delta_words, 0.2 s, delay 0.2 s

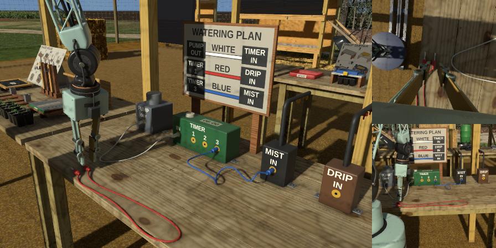R -337 479 988, -11 99 11, 71 0 70, 28. Base. Camera 538, 0 34 94, 100 -1 0

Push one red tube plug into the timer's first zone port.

R down 27 tipaway 0 B500500500
